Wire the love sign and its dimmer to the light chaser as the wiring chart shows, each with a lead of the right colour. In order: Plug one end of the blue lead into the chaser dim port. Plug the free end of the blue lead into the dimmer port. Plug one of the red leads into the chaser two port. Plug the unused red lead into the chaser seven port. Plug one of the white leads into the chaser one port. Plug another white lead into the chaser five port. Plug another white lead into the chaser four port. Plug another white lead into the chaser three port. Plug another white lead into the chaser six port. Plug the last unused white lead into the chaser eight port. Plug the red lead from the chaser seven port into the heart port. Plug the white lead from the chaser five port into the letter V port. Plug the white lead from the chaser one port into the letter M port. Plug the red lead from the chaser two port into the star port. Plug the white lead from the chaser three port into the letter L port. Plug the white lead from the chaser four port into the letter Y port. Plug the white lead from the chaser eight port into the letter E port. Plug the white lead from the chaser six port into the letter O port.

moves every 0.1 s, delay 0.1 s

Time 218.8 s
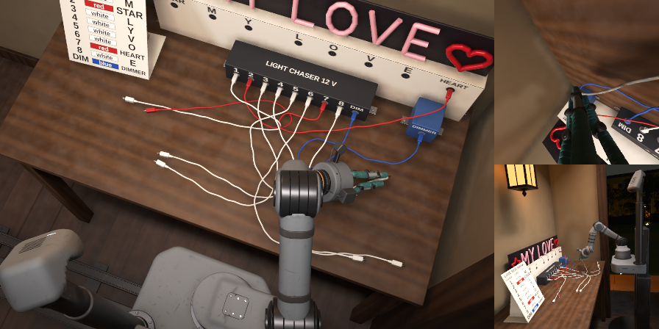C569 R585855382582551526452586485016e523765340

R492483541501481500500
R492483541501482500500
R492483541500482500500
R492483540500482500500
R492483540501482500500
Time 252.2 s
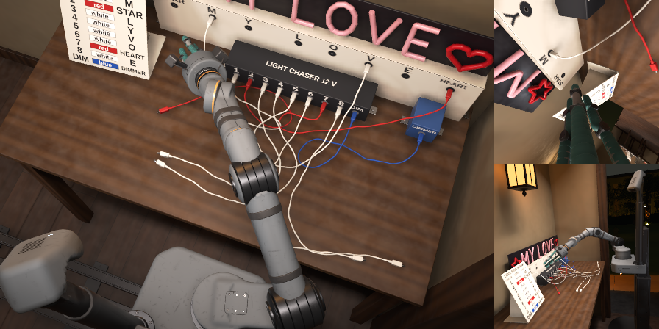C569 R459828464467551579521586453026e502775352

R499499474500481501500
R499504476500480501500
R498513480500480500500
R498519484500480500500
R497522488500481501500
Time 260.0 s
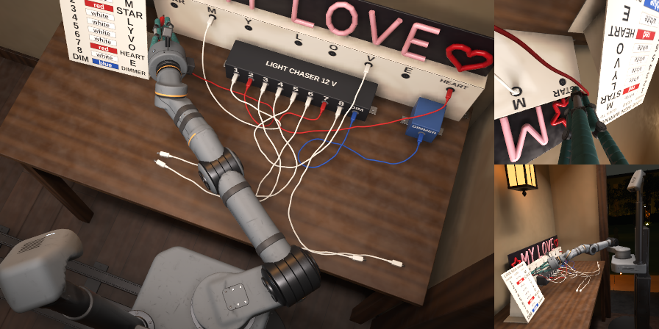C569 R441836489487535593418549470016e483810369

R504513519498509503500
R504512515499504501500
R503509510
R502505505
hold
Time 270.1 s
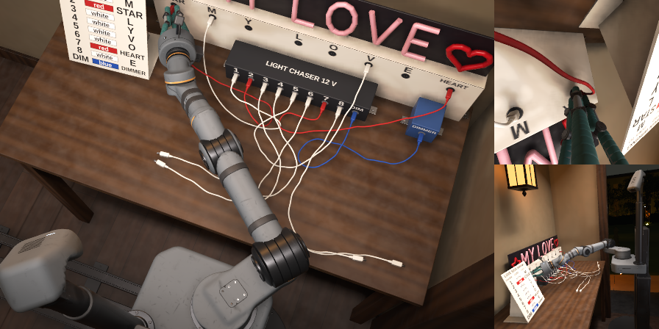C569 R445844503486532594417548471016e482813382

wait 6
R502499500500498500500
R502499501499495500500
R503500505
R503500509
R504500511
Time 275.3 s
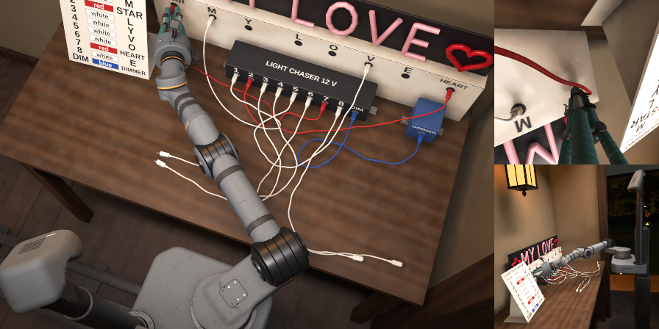C569 R446843502493529595416550479016e479816381

R505500511
hold
hold
R503500504e500508499
R501500499
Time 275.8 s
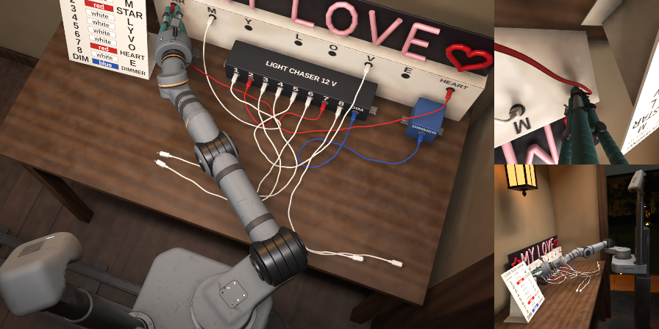C569 R446843503492530595416549478016e480815382

R500500498
R500500498
hold
hold
hold
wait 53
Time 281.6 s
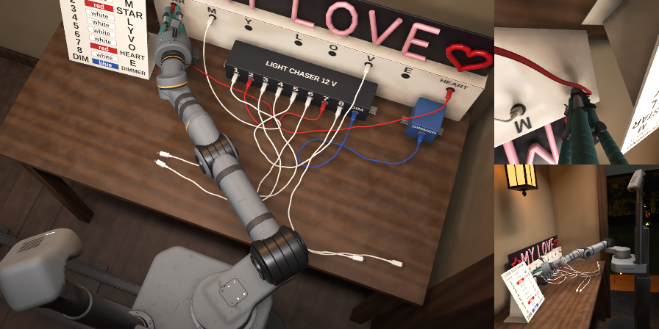C569 R446843503493529596416550479016e480817381

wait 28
R500501498
hold
hold
R500501499
hold
hold
R500501499499500500510
R500501500
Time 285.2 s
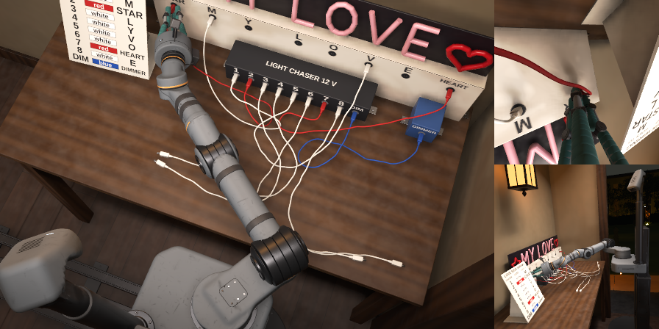C569 R446843503493528596416550479016e480817381

hold
hold
hold
R501499499
R503497496
R505495491500500499500
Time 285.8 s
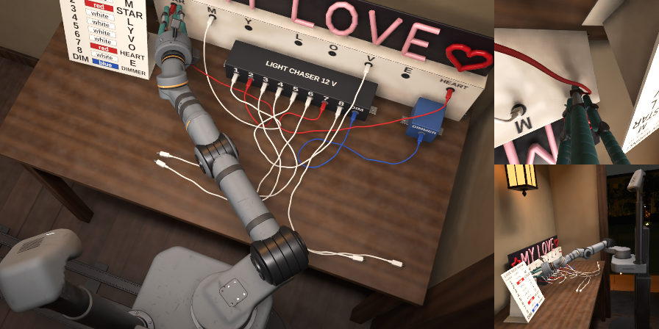C569 R446843503493529595416550479026e480817381

R504493480501497497500
R502491470502494495500
R497492464503490493500
R491495461503487491500
R490499460504486490500
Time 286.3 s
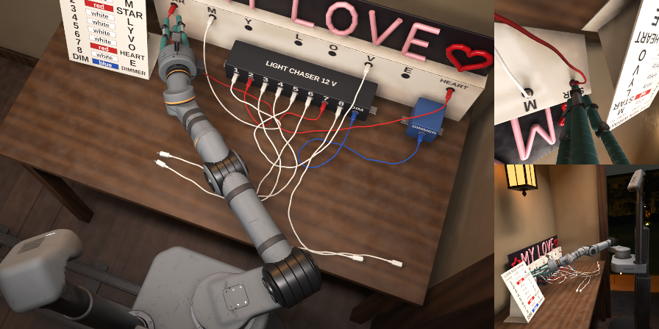C569 R446840488485527595423558472026e485814369

R490500459504485490500e511487463
R493503459504485489500
R496506457503484489500e511502459
R501508458504485489500
R504512458503484489500
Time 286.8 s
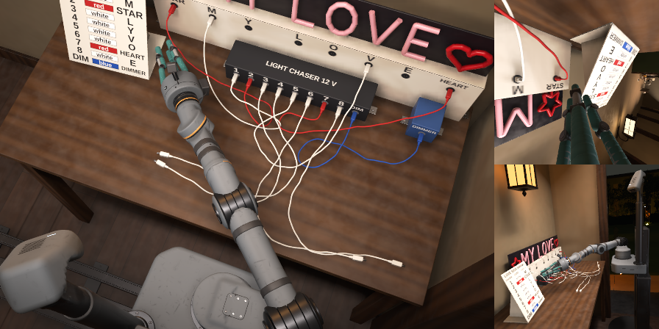C569 R442839467465524591445573460026e491813349

R511517454503486487500e527523488
R509511450507488489500
R509513440509488487500
R512507433512489486500
R511508424513489485500
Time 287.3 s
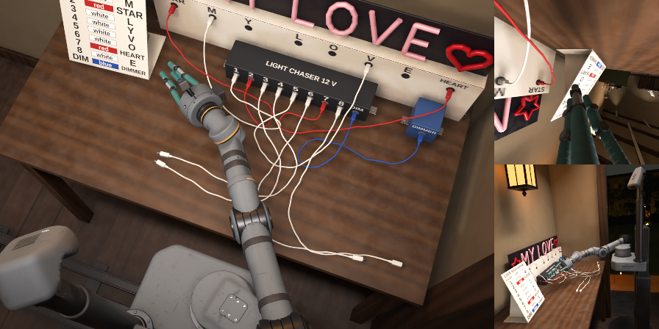C569 R445847454442531576471579446026e500823341

R513508421514492484500
R500501501500500500500
R501495517e494499503
R494497508e495501503
Re500506498
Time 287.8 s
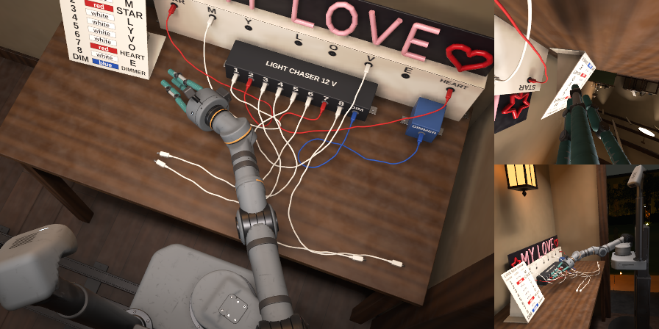C569 R446848451437531571478581445026e503822340

Re499505499
Re499504499
Re499505499
R500500500
R500500500
R501501501499501499500
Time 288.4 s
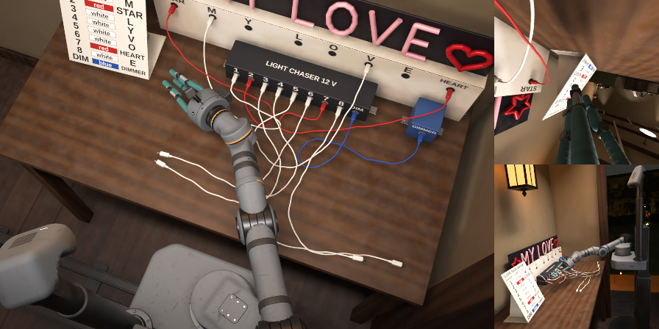C569 R447848451437531571478581445026e503823340

R502504503498501498500
R503506505498502497500
R505509507497503495500
R506510508496503494500
R507510508496504492500
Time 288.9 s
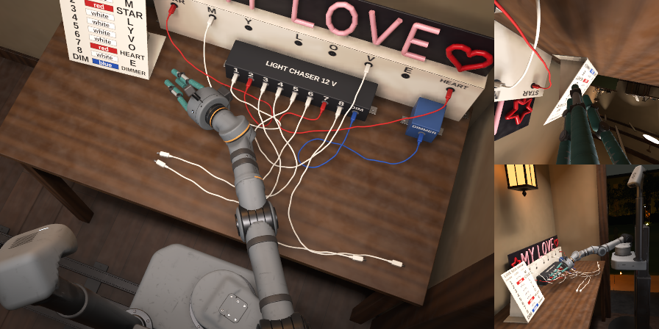C569 R448851453441536572480580443026e503820342

R509510508496505491500
R510508507496505490500
R511507506497505489500
R512504505497505489500
R512500503498504489500
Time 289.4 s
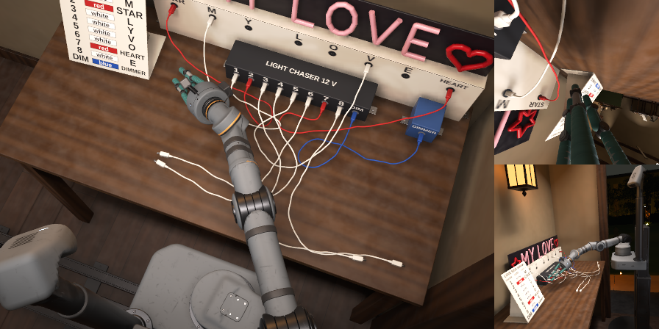C569 R453856457454550573488578439026e501807347

R511496501500503488500
R510492499501503488500
R507488497502502489500
R504485494503500490500
R501482491504498491500
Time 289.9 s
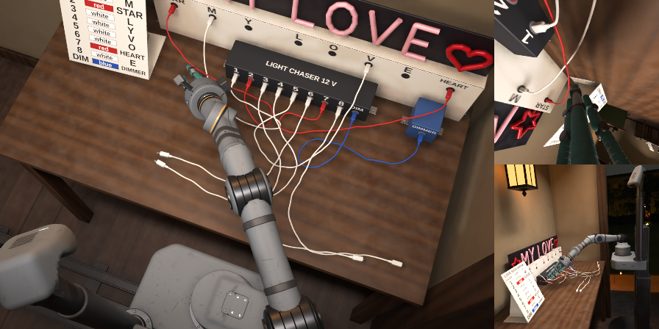C569 R458853457469558576501580440026e499788350

R498479488505496492500e498460498
R494479485505494493500e499460499
R490479482504492495500e501462496
R489480479504492496500e501467493
R485480475504491497500e500470493
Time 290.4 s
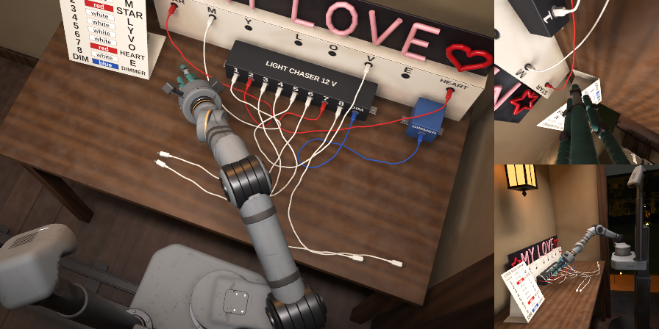C569 R456841450469555578518584448026e498768348

R483482472503490498500e501474491
R482485471502489500500e503477491
R482487469501489501500e503478493
R483489469500489501500e504479493
R485491470500490501500e504482492
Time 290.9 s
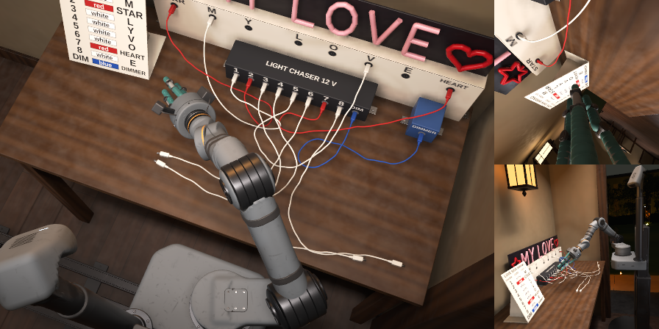C569 R447832434456551574528586458026e498753342

R487494473499491501500e504487492
R489495476499492501500e503489495
R492496480499494501500e502491497
R494498486499496501500
R496499491499497501500
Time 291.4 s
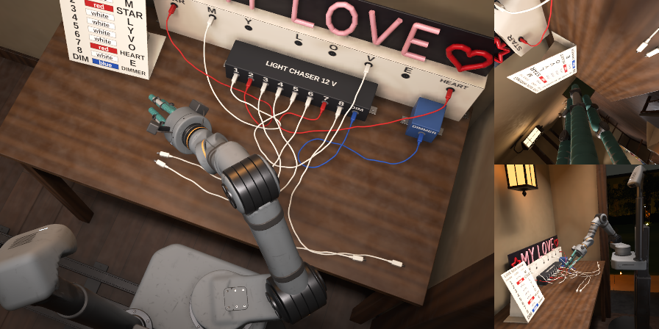C569 R440828420444550566533587462026e500746338

R498499496
hold
hold
hold
R506503493500499500500
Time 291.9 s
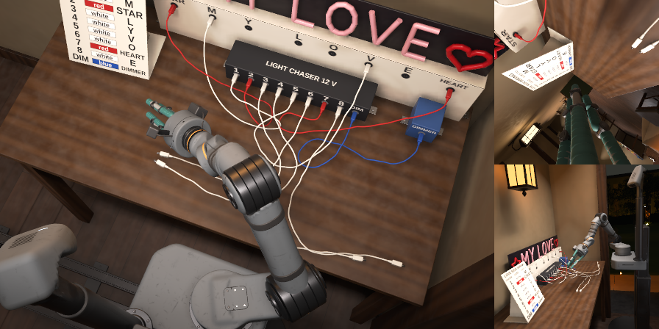C569 R439828418442550564533587463026e500745338

R512507486500498499500
R515515481501495500500
R516523478500493500500
R516531476500492500500
R516534475500491500500
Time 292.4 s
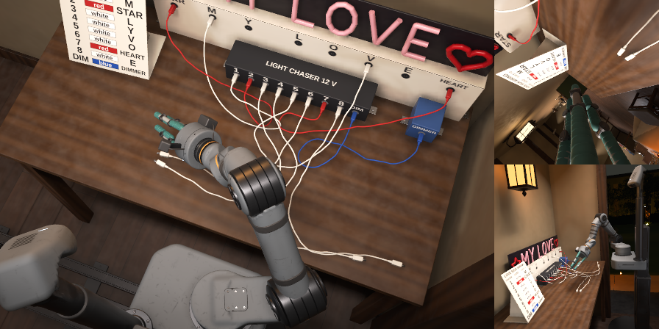C569 R445834410438550561536587465026e503746338

R516535474500490500500
R516536475499490500500
R515537477499491500500
R511538479500491499500
R504538485500491499500
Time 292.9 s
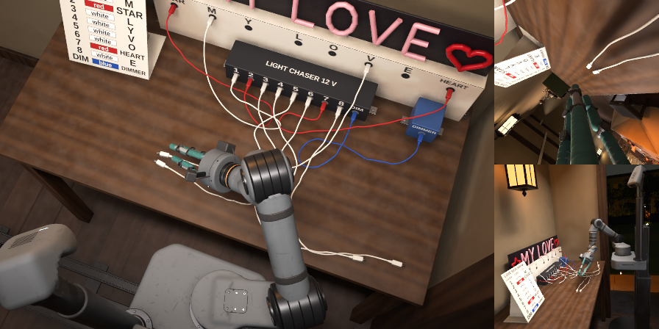C569 R453853396429550550541587472026e508758348

R497536492500492500500e502533519
R492526499499495500500
R491517503499497499500
R493508503
R497505501500500500500
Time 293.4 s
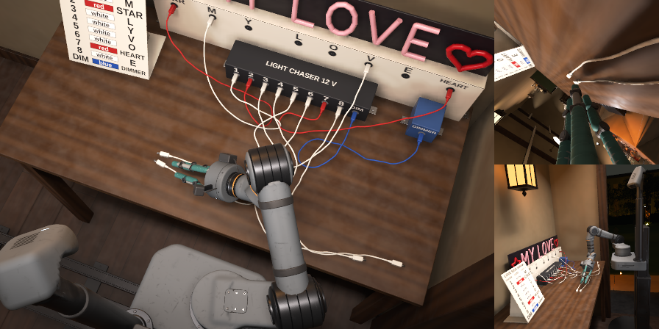C569 R451868392424550541544587477026e509773357

hold
R499500500
hold
hold
hold
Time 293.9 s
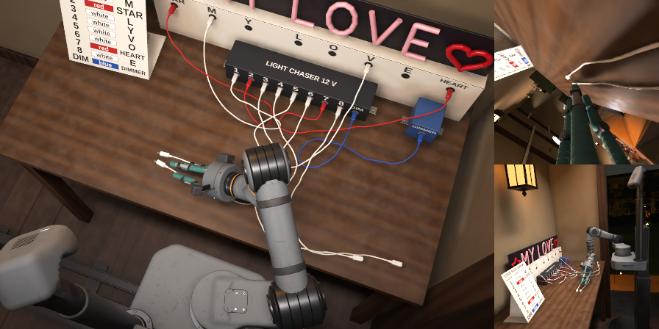C569 R450870393423550541544587477026e508774357

hold
R492502504500501500500
R484504508500502500500
R478506511500503500500
R477507512
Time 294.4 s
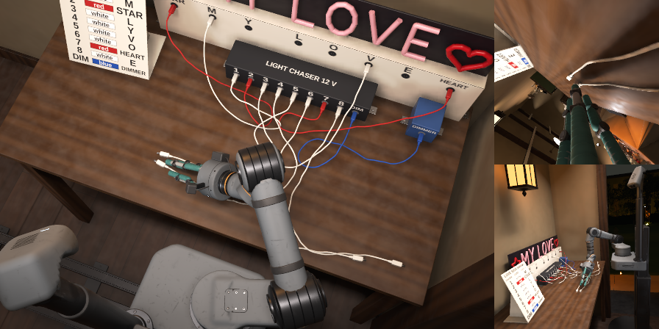C569 R446871395424550542544587476026e505775358

R482509508
R489511505500501500500
R495509503
R498506501
R500503501
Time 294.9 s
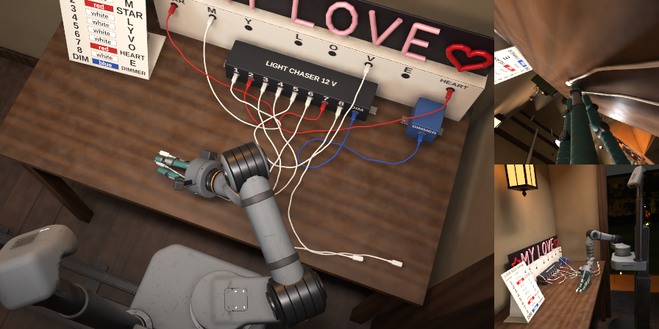C569 R439876399425550543543587475026e497780360

R500502500
hold
hold
R501502500500500499483
R501503499
hold
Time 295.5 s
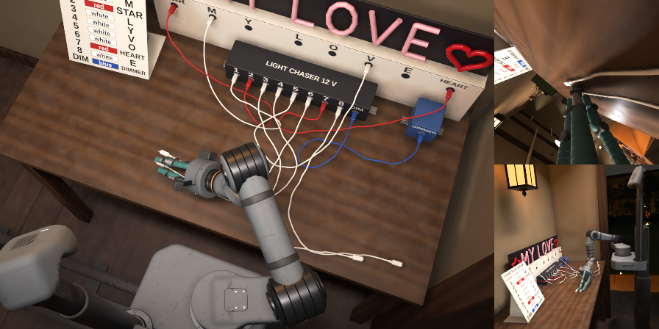C569 R439876399425550543544587475022e497781360

hold
hold
R502500501
R503495502
R504489503500501500500
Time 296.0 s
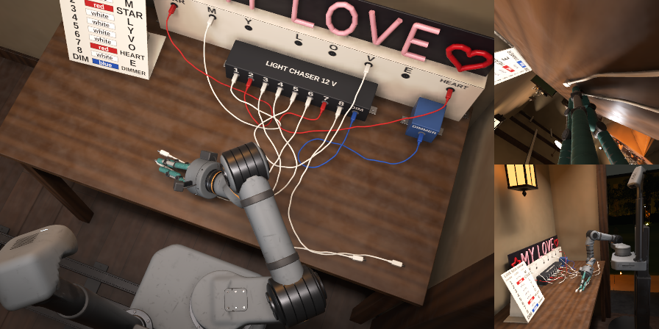C569 R439877399425550543544586475016e497781360

R508479506500504500500
R514470510500509500500
R522467516500513500500
R529469522500517501500
R534475526500518501500
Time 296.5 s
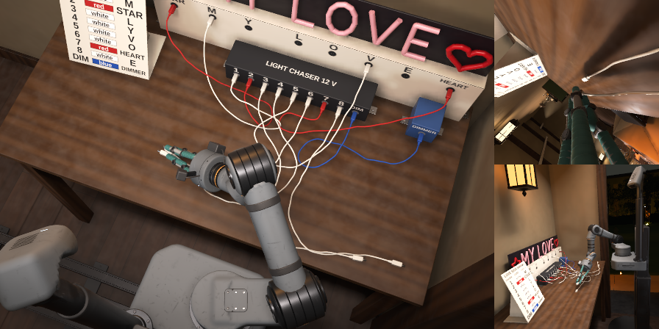C569 R448863404433551555539586468016e500769355

R537480527501518500500
R539484529501519500500
R540485529500519500500e509490487
R540485529500519500500
R540484527500519500500
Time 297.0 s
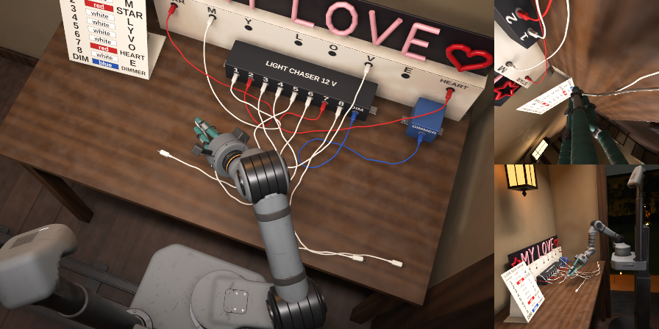C569 R469853419456550574526587457016e506761347

R540485528500519500500
R540485529500518499500
R541485528501519499500
R540485527501519500500
R540484527501519500500
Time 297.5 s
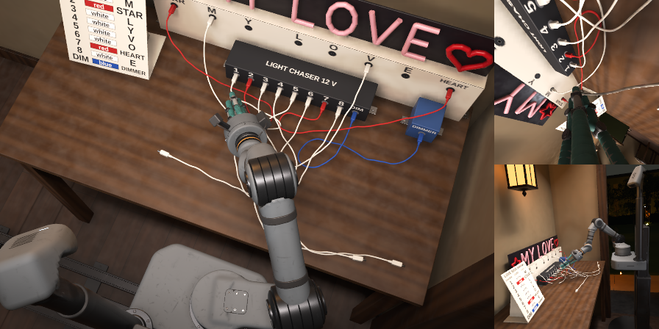C569 R491845434483550585510587451016e510756344

R540484528500519500500
R540485528500519500500
R539486527500518499500
R540487528501519499500
R538490530501518499500
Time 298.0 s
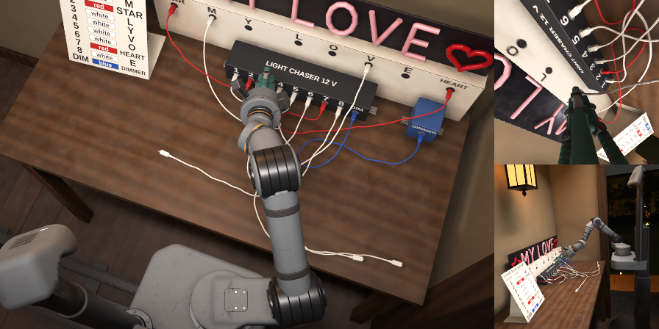C569 R514837448513550585492586450016e512754348

R534498531500516499500
R528507530500512499500
R518512524501507499500
R509512516
R503508509
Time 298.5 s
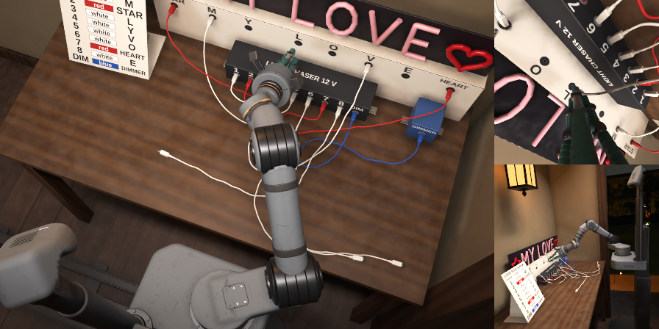C569 R529839462531550581482586453016e512759361

R501505505
hold
R500501501
hold
hold
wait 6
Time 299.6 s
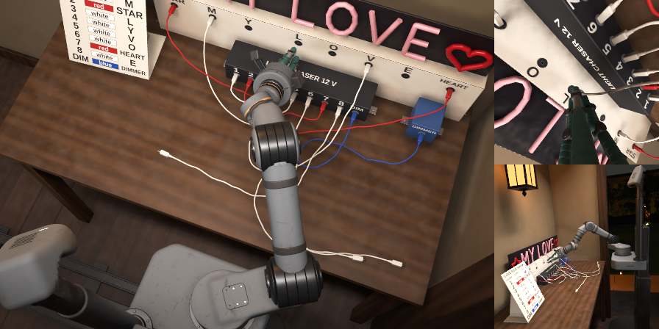C569 R529841464532550581482587454016e512762364

R503501505500499500500
R505501510499498500500
R505501510
R503500507500499500500
R503499507
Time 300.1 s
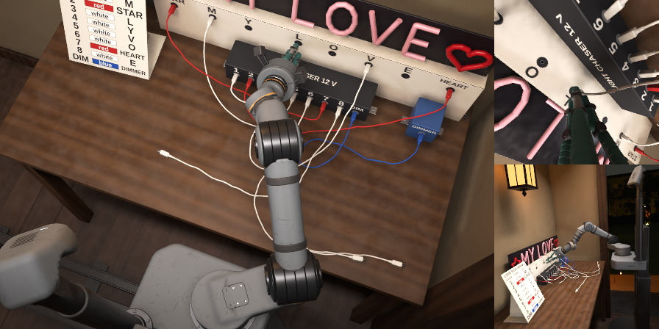C569 R531841468530551581483586452016e514763366

R503500508
R503500510
R504500511
R504500511
R504500511
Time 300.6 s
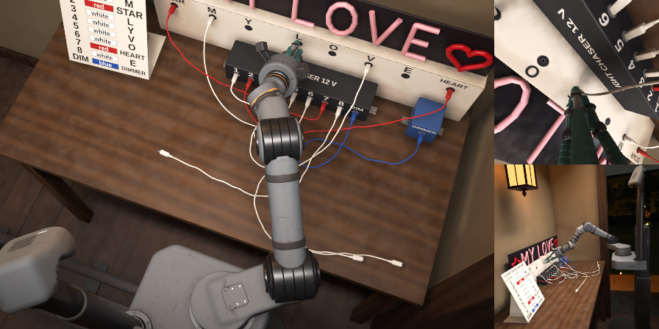C569 R532841470530551581483586452016e515763368

R503500508
hold
R501499503
R499499498
R499499497
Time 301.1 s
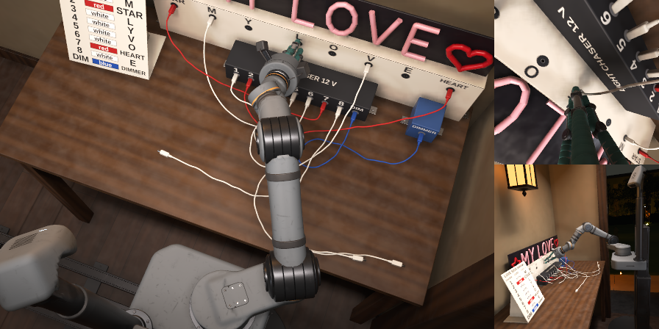C569 R532841471530551581483586452016e515764368

hold
hold
hold
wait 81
R499499497500500500510
R499499498
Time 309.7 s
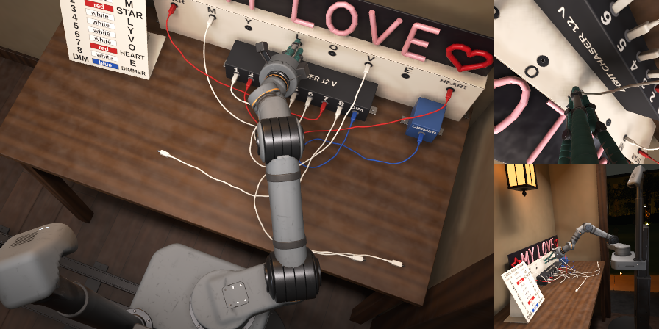C569 R532841471530550581483587453016e515764368

hold
hold
hold
R500499499
R499495497
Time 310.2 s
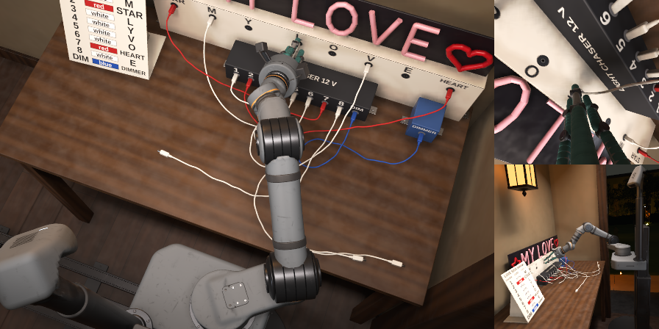C569 R532841470530550581483587453026e515764368

R498490493500499500500
R494486484500496500500
R490484473500492500500
R486486464500487500500
R483492459500483500500
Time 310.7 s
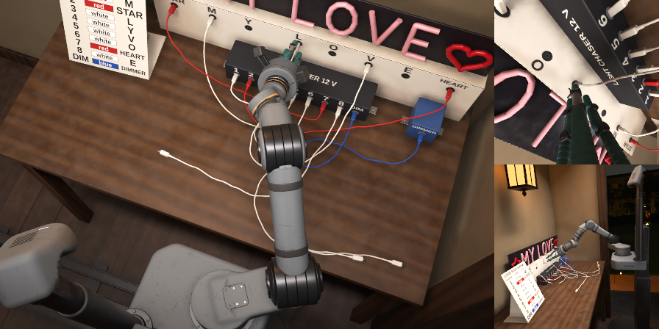C569 R529836463525550583486587452026e516758360

R480498458500481500500
R476503459499480501500
R472508462499480501500
R468513465499480500500
R464515469499480501500
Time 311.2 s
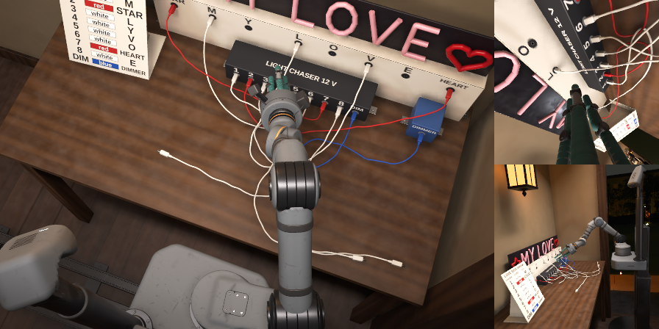C569 R517835442496550587503587451026e521754339

R462518471499480501500
R463519472499480500500
R463519472499480500500
R463518472499480501500
R462519472499480501500
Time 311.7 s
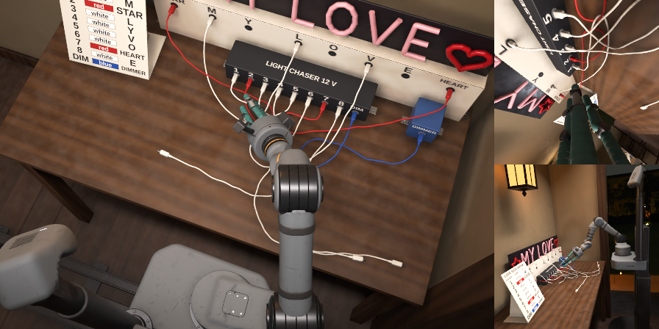C569 R497843426467550580521586454026e522754339

R462519472500480501500
R462518472500480500500e498514510
R463518471500480500500
R463518471500480500500
R464520473499481500500
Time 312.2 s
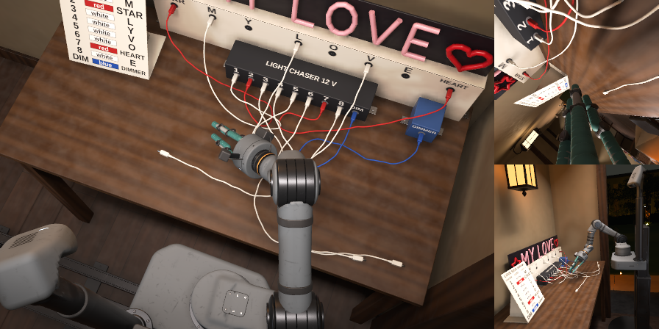C569 R477853411440550563535587464026e521761345

R463522476499481500500
R464523482500482500500
R469524489500485500500
R477522496499491500500
R485517501
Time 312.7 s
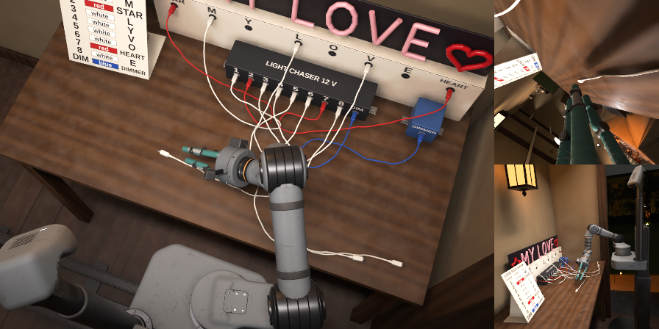C569 R458864401423550540545586477026e516771356

R492509502500499500500
R496505501e497506500
R498502502e499505496
Re499502499
hold
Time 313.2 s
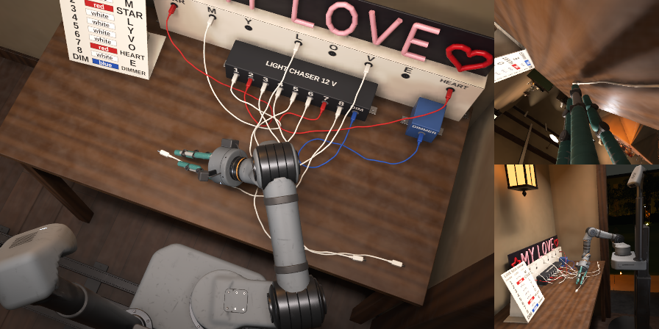C569 R453870401422550537545586479026e513776359

hold
hold
hold
R492501503
R484503507
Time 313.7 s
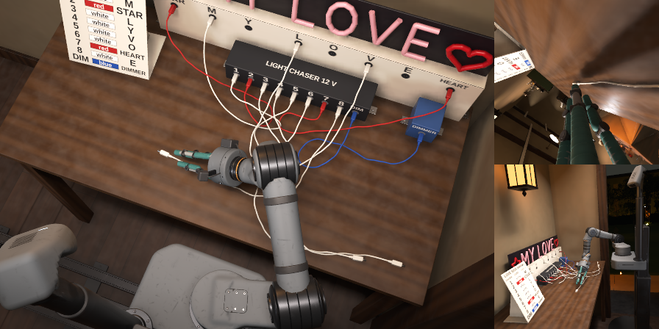C569 R453870401422550537546586479026e513776359

R478506510500501500500
R477507510
R482509507
R489511505
R495509502
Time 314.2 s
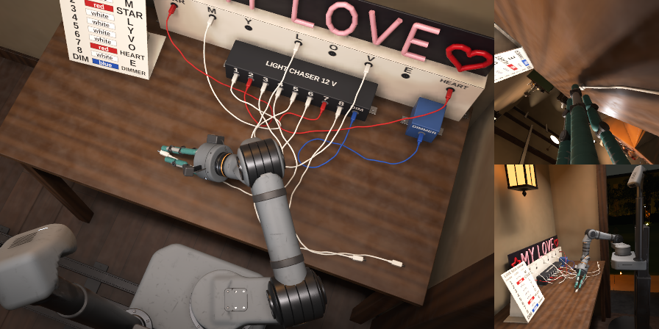C569 R443873406422550537545586478026e505780362

R499506501
R500504500
hold
hold
R500502500500500500483
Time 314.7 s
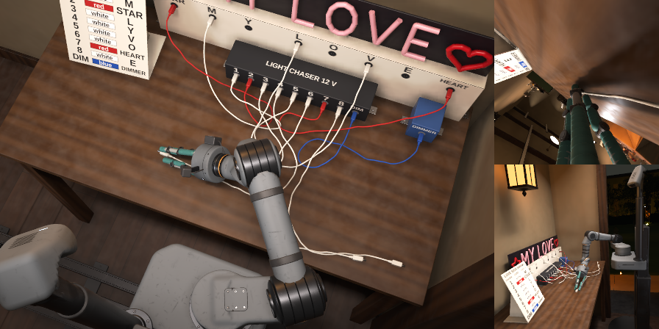C569 R441876407422550538545587478026e503783363

hold
R500502501
hold
hold
hold
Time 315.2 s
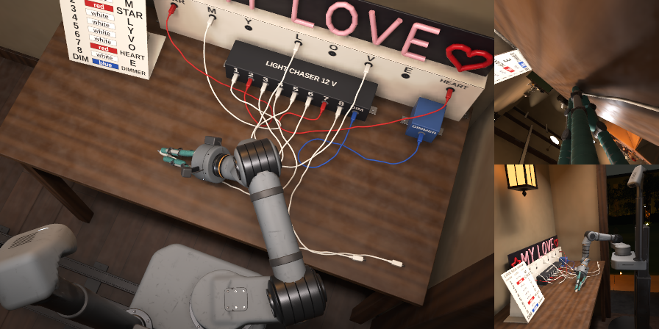C569 R441877407422550537545587478016e503783363

R500495501
R502488503500502500500
R505479506500506500500
R507473509500510500500
R511470515500514500500e500475476
